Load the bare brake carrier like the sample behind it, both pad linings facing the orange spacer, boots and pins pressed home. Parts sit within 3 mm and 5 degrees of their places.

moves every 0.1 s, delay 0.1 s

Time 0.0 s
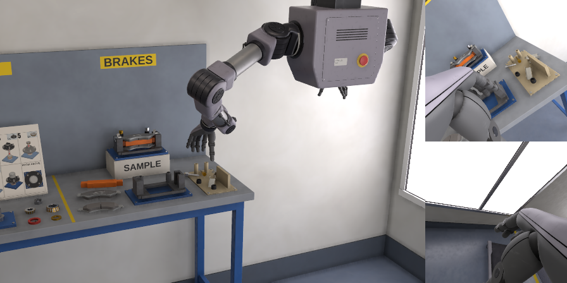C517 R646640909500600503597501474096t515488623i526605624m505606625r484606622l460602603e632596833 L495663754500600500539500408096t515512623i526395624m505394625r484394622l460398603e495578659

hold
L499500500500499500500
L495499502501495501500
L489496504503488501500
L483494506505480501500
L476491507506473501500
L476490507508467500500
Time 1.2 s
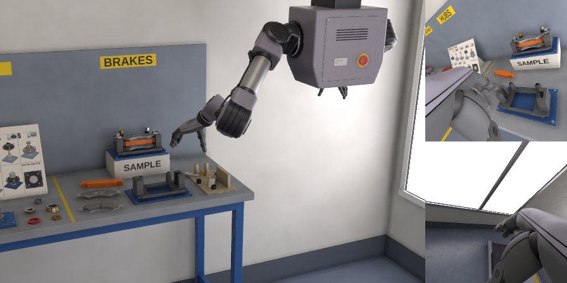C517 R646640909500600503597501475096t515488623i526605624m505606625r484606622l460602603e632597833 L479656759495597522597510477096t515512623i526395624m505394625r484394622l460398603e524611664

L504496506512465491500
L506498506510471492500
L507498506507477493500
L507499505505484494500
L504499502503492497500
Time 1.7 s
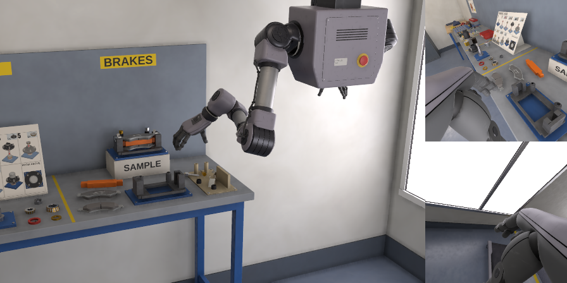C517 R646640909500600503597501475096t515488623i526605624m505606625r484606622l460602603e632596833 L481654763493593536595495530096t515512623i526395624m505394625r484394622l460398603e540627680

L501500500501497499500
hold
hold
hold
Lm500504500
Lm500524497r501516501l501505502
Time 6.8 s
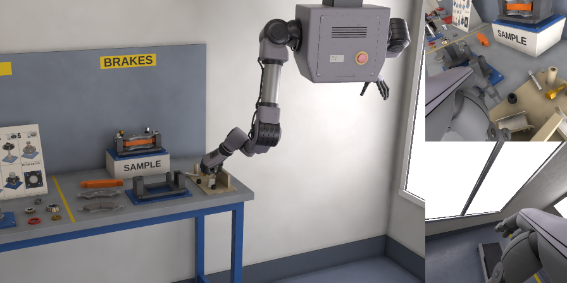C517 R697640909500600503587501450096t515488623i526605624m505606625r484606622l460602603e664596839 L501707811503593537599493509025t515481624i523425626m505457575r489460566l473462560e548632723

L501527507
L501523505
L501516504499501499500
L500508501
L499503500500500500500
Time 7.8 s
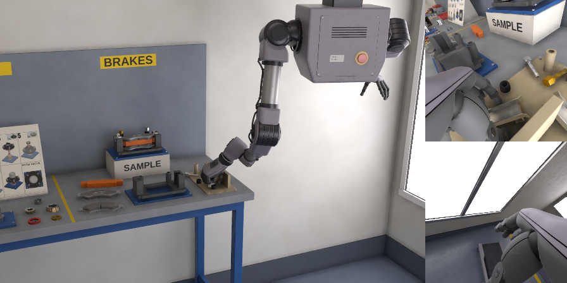C517 R697640909500600503587501450096t515488623i526605624m505606625r484606622l460602603e664596839 L502717814504593536599493508021t515479624i523429626m505457575r489460566l473462560e549634729

Lt500497500i499505500
Lt500497500i500505500
Lt500497500i500505500
Lt500497500i500505500
Lt500496500i500505500
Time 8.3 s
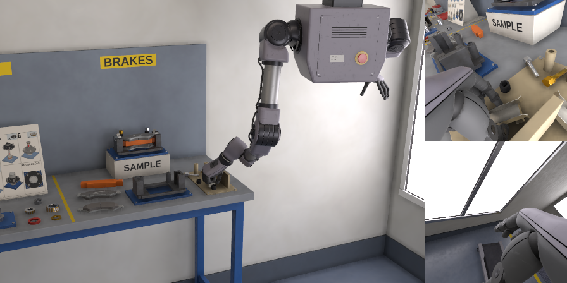C517 R697640909500600503587501450096t515488623i526605624m505606625r484606622l460602603e664596839 L502717814504593536599493508013t515475624i522436626m505457575r489460566l473462560e549634729

Lt500501500i500501500
Lt501493498i500508497m500500498r500500499l500500499
Lt502484496i499516494m500500497r500500497l500500497
Lt502478494i498520492m500500497
Lm500500497r500500497
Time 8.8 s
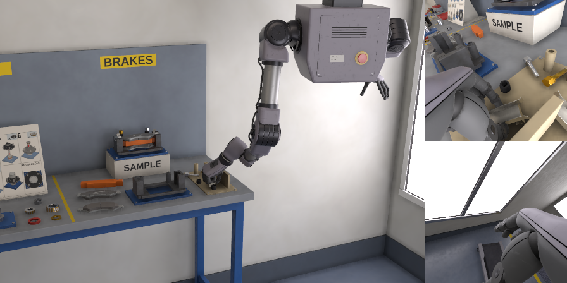C517 R697640909500600503587501450096t515488623i526605624m505606625r484606622l460602603e664596839 L502717814504593536599493508010t514473624i522439625m505457572r489460563l473462558e549634729

Lt503479494i498520492m500500497r500500497l500500498
Lm500500497l500500498
Lt505480494m500500497r500500497l500500498
L500499501m500500497r500499497l500500498
L499491504
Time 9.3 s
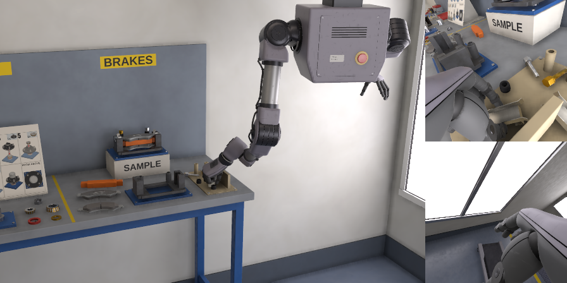C517 R697640909500600503587501450096t515488623i526605624m505606625r484606622l460602603e664596839 L502716814504593536599493508010t513473624i522439625m505456568r489460559l473462555e549634729

L497483508m500500497r500499498l500499498
L494476512
L492473515500501500500m500500497r500499498l500499498
L486471515500506500500
L478473513500512500500
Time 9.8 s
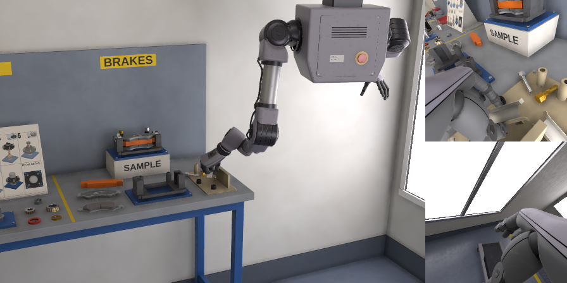C517 R697640909500600503587501450096t515488623i526605624m505606625r484606622l460602603e664596839 L498705820505593536600493505010t513473624i522439625m505456564r488458556l473461552e545634729

L468483510500520500500m500499499r500499499l500499499
L462495509500526499500
L459504508500529499500
L458507509501529499500
L458511509501529499500
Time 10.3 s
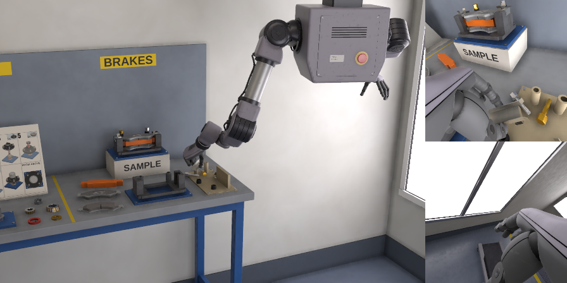C517 R697640909500600503587501450096t515488623i526605624m505606625r484606622l460602603e664596839 L480702825521593530592491462010t513473624i522439625m505455563r488457555l472460551e522627729

L459513509501528500500
L464515508501525500500
L469515507500521500500t506479494l500499500
L474517505500519500500
L478519505500516500500
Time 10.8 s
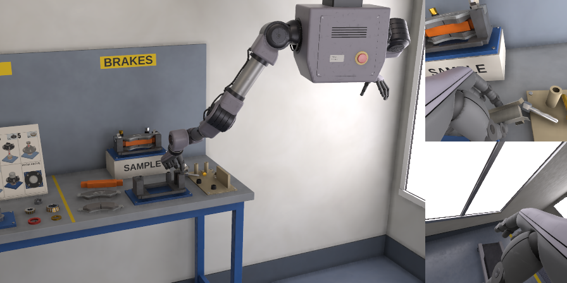C517 R697640909500600503587501450096t515488623i526605624m505606625r484606622l460602603e664596839 L462710828533592520568492427011t515473624i522439625m505455563r488457555l472460551e507622745

L484520504500512500500
L493515503500507500500
L499510501
L501508499
L500507499t503484495i499516494
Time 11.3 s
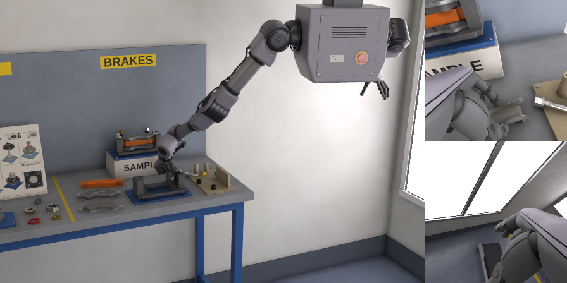C517 R697640909500600503587501450096t515488623i526605624m505606625r484606622l460602603e664596839 L459717829535592517560492420011t515473624i522438625m505455563r488457555l472459551e504619762

L500505500t501495499i500505499
Lt500501500i500499500
hold
Lt500501500
Li500499500
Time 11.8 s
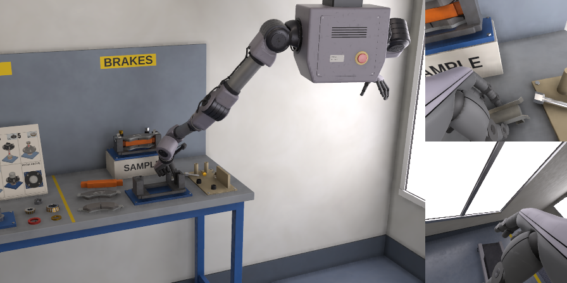C517 R697640909500600503587501450096t515488623i526605624m505606625r484606622l460602603e664596839 L458718829535592516560492420014t515475624i522436626m505455563r488457555l472459551e504619764

Lt500503500i500497500
Lt501506500i501491500m500501503r500501503l500501502
Lt501508500i501490500m500501507r500501505l501502505
Lt500505500m500502507r500501506l501502506
Lt500502500m500500506r500501505l500502505
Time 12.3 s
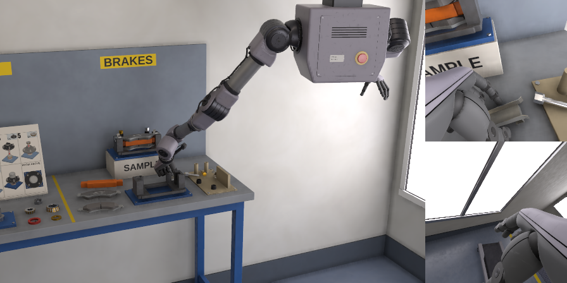C517 R697640909500600503587501450096t515488623i526605624m505606625r484606622l460602603e664596839 L459718829535592516560492420025t515482624i523426626m505457569r488458560l473461555e504619764

Lm500500505r500501505l500501504
Lm500499504r500501504
Lr500501503
hold
hold
L503500501496500507500
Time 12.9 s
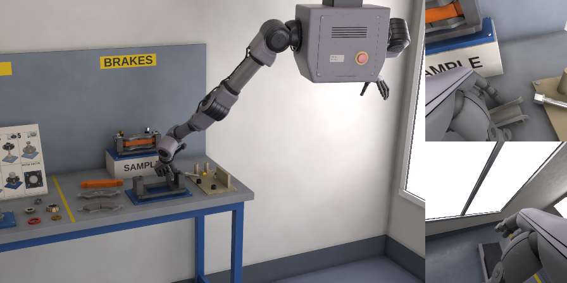C517 R697640909500600503587501450096t515488623i526605624m505606625r484606622l460602603e664596839 L459718829535592516560492420026t515482624i523425626m505456574r489460566l473462559e504619764

L506499502493500513500
L511498503492500517500
L510496505491500519500
L510496506491500520500
L511497506490500521500
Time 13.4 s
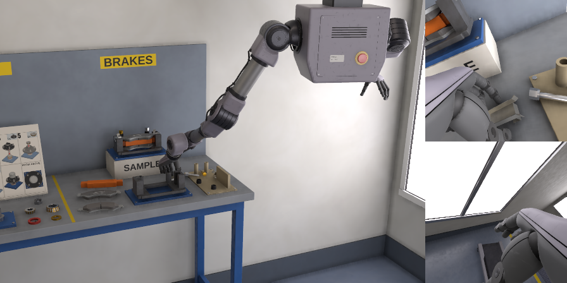C517 R697640909500600503587501450096t515488623i526605624m505606625r484606622l460602603e664596839 L461717830510599503561496421026t515482624i523425626m505456574r489460566l473462559e516628754

L512498506489500523500
L513498507489501524500
L513498506488501524500
L512498505489500522500
L510498505492500518500t500499500i500501500
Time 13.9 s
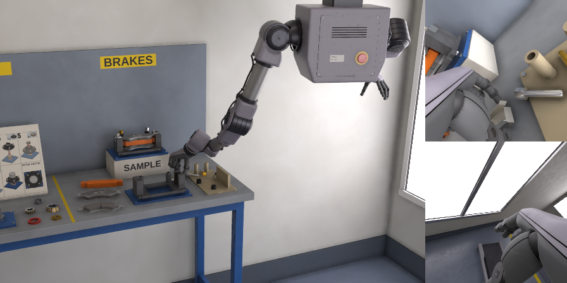C517 R697640909500600503587501450096t515488623i526605624m505606625r484606622l460602603e664596839 L465715832470594483560505420026t515482624i523425626m505456574r489460566l473462559e529633759

L506499503495501510500t500496500i500505500
L502499501498501504500t500495500
L499500500i500505500
Lt500496500i500505500
Lt500496500i500505500
